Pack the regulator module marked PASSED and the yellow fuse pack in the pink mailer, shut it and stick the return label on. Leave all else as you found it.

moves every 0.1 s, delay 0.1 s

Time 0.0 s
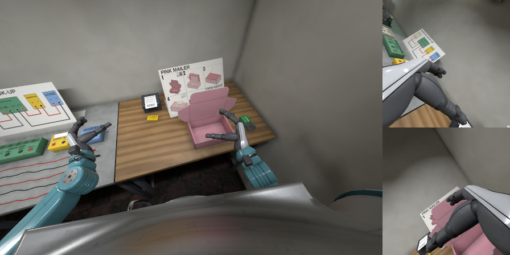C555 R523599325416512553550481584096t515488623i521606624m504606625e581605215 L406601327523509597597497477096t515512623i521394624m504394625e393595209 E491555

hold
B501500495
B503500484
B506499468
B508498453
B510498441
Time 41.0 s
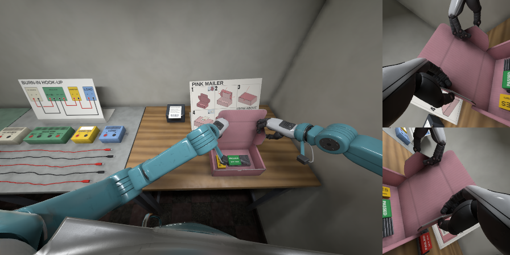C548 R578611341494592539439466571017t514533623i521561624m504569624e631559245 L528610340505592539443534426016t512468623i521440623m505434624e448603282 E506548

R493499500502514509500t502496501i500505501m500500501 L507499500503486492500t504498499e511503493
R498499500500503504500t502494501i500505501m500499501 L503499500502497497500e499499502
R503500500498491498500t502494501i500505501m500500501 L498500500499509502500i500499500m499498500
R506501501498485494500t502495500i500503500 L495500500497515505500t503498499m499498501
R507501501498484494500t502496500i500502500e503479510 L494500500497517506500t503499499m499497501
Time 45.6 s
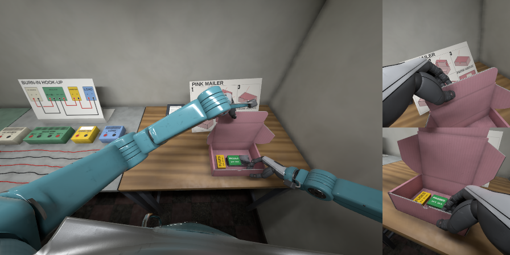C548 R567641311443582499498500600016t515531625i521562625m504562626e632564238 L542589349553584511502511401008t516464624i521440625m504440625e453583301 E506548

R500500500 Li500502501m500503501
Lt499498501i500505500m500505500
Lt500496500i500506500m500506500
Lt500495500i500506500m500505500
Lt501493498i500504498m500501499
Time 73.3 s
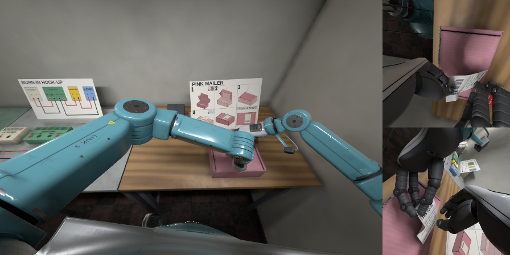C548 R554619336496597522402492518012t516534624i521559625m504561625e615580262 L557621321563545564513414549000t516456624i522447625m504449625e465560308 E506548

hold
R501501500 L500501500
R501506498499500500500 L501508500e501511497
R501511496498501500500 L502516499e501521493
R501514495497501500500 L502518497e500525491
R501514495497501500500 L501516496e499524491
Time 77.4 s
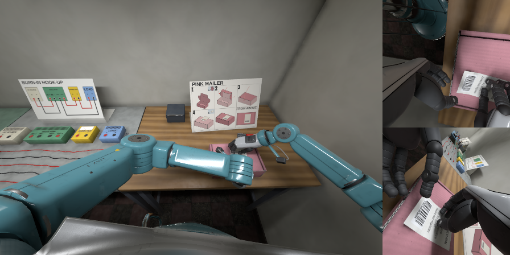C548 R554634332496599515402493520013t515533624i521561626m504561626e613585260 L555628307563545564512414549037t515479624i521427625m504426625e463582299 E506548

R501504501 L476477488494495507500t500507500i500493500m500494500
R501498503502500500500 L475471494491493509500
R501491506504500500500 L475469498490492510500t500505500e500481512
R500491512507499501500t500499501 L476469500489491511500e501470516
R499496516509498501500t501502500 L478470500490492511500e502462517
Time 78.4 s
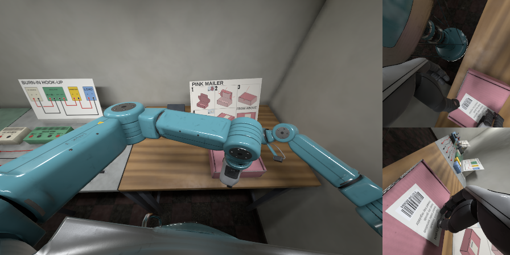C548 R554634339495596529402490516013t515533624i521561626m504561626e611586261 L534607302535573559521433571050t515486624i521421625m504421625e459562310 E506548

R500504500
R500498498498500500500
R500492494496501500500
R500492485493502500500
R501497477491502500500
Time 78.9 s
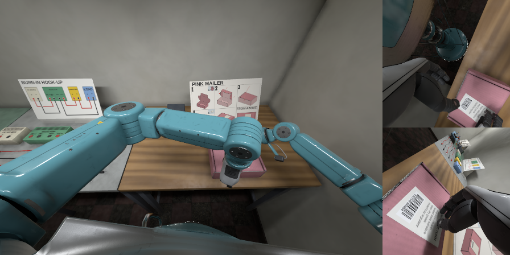C548 R554632337496597525402491518013t515533624i521561626m504561626e612585260 L534607302535573558521433571050t515486624i521421625m504421625e459562310 E506548

R501506480
R500511490
R500510497
R500505499
R500505499
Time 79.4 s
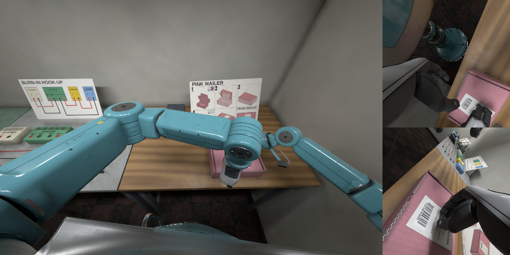C548 R554634330496598519402493520013t515533624i521561626m504561626e614585258 L534607302535573558521433571050t515486624i521421625m504421625e459562310 E506548

R500504499500499500500
R500498497502499500500
R500492492504499500500
R501492481509499501500
R501497471514499501500
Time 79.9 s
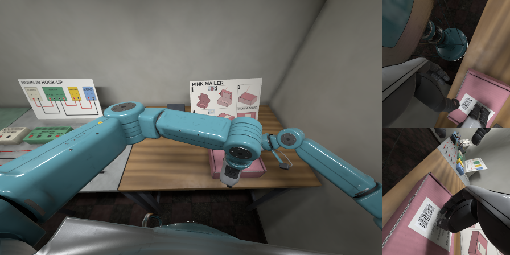C548 R554632328496597523402492518013t515533624i521561626m504561626e616584255 L534607302535573558521433571050t515486624i521421625m504421625e459562310 E506548

R501505476512499501500
R500511488506499500500
R500510497502500500500
R500506500
hold
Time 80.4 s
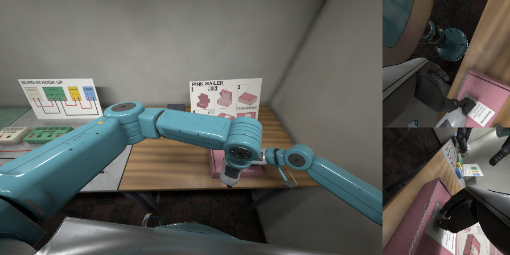C548 R555635320495593537402489516013t514533624i521561626m504561626e621583244 L534607302535573558521433571050t515486624i521421625m504421625e459562310 E506548

hold
hold
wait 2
R502492500t502493501i500505500m500505500
R505479499t503485500i500511500m500511500
R514467498501500499500t501482500i500516500m500516500
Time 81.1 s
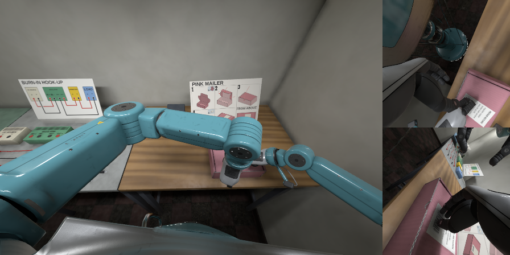C548 R555634320496593536402489516014t515532624i521562626m504562626e622582243 L534607302535573558521433571050t515486624i521421625m504421625e459562310 E506548

R523463494501501498500t500486500i500514500m500514500
R529462492501501498500
R530464492501501499500t499497500
R525471494501501499500
R518479495501500499500
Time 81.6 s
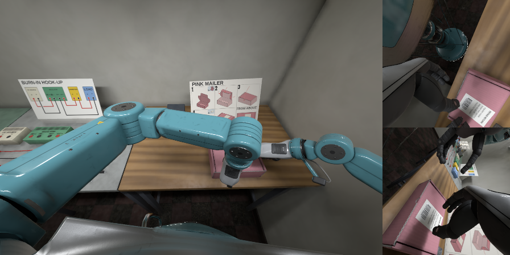C548 R567615317498592538402491517050t516514625i521579626m504579626e630567238 L534607302535573558521433571050t515486624i521421625m504421625e459562310 E506548

R510489497
hold
hold
hold
hold
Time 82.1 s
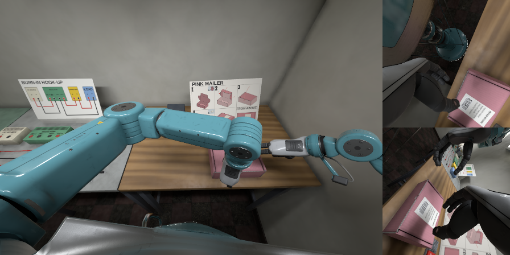C548 R572610316499592539402492517050t515514625i521579626m504579626e633561235 L534607302535573558521433571050t515486624i521421625m504421625e459562310 E506548

hold
hold
hold
hold
hold
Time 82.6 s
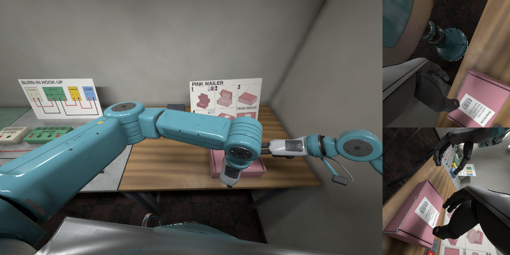C548 R572610316499592539402492517050t515514625i521579626m504579626e633561235 L534607302535573558521433571050t515486624i521421625m504421625e459562310 E506548

done
